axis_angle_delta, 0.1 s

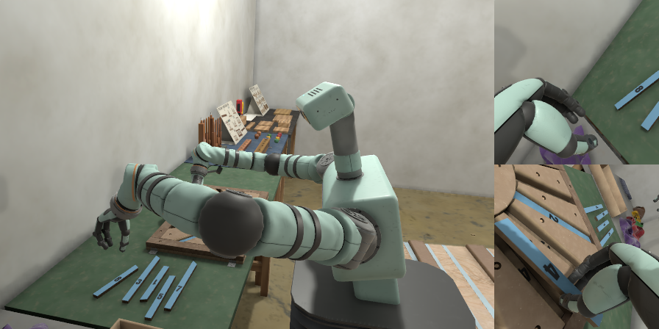R 611 -261 63, 19 3 -98, -20 98 -1, 13, tips 12 27 104, 17 52 105, 3 52 105. L 612 249 196, 0 1 -100, -98 18 0, 26, tips 13 -20 104, 18 -58 105, 3 -59 105. Base. Camera 184 867 638, 19 -93 -32, -98 -21 4

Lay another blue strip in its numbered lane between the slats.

right position: -0.1 0.0 -0.4; rotation: 0.06 0.69 -0.73 0.1; gripper: 0.0; thumb: 0.1 1.1 -0.3; index: 0.0 -0.7 -0.2; middle: 0.0 -0.4 -0.2
left position: 0.0 0.0 0.0; rotation: -1.00 -0.06 -0.04 0.1; gripper: 2.6; thumb: 0.0 0.0 0.0; index: 0.0 0.0 0.0; middle: 0.0 0.0 0.0
base: 0.0 0.0 0.0
